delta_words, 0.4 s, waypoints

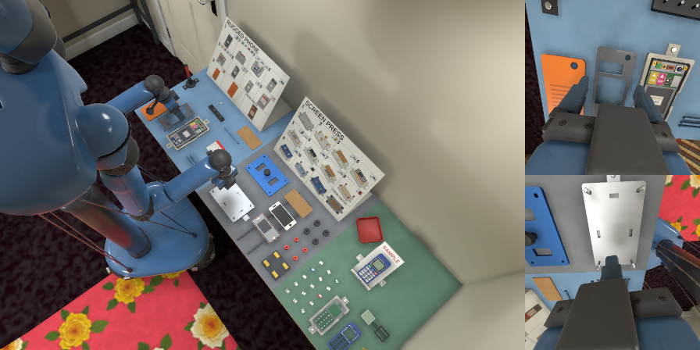R -140 1316 530, 0 100 -1, -68 -1 -73, 0. L -384 1361 911, 16 98 12, 59 0 -81, 83. Base. Camera 1407, 0 92 40, 100 0 0

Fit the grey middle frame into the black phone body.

R right 0 open 1 L left 1 down 23 near 1 B500500500
